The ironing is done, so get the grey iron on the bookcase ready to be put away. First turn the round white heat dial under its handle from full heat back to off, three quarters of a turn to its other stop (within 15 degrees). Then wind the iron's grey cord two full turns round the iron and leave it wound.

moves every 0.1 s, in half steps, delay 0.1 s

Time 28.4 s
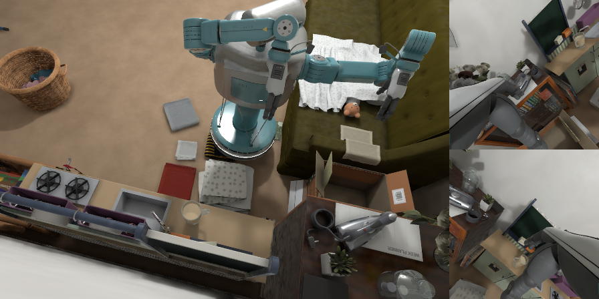C563 R546670380500600500476500403096t515488623i521606624m504606625e486646426 L651688393500600500524500597096t515512623i521394624m504394625e680701444

hold
R500506498e500514488 L500506498
R500520496e500542468 L498518496e498518496
R498538494502500500500e501568452 L498536494502500500500e496534494
R498552494e501578448 L498550494e496544500
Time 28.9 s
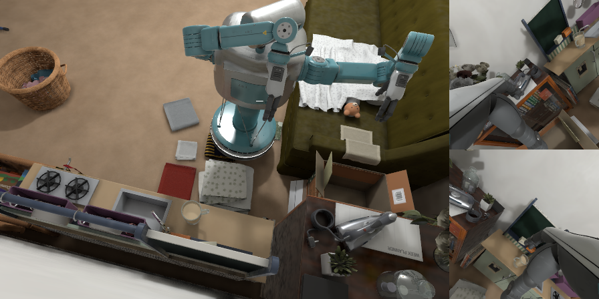C563 R546674379500600500476500403096t515488623i521606624m504606625e486650423 L651690393500600500524500597096t515512623i521394624m504394625e680702444

R500554496e501574454 L500554498e496546512
R500546500500500500500e500556470 L502546502e496542510
R500544500e496542482 L500542502e494542504
R500542500e496534488 L500540500e494544498
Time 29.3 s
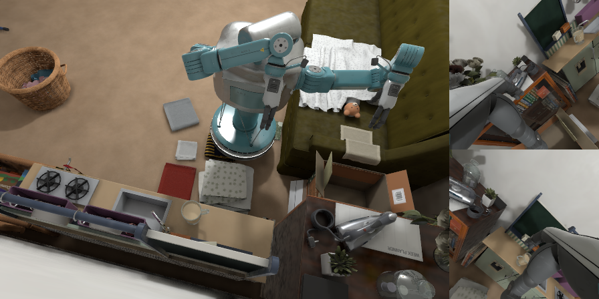C563 R546685379501600501476501403096t515488623i521606624m504606625e486665413 L650701392500600501524499597096t515512623i521394624m504394625e679712445

R500538502e496532490 L502540502e494542498
R500534506e498530492 L500538504e494542498
R500526506e500528494 L500528504e494540488
R502512506498500500500 L502514504498500500500e496522490
